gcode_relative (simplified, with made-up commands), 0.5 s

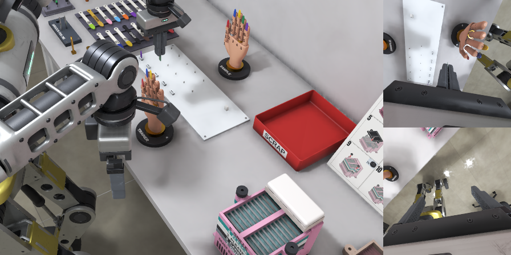R 296 -274 1157, 0 0 -100, 0 -100 0, 110. L 393 217 1029, 1 0 -100, -89 -45 0, 1. Base. Camera 334 -767 1758, 11 68 -72, 99 -10 6

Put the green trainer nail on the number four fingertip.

T2 G91 G1 X-14.6 Y-84.0 Z38.9 A0.1 B-0.1 C0.5 S0.0
